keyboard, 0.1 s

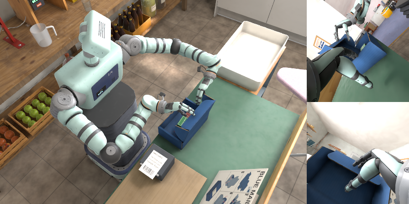R 109 991 634, 86 47 -18, 40 -85 -33, 55, tips 7 -11 103, 18 51 108, -2 62 110. L 184 1111 790, -10 89 -44, 46 44 77, 81, tips 13 10 103, 18 -85 105, 3 -89 105. Base. Camera 1175, -5 82 57, 100 6 0

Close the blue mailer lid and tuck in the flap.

R> a1 r2 j1 x2 L> x10
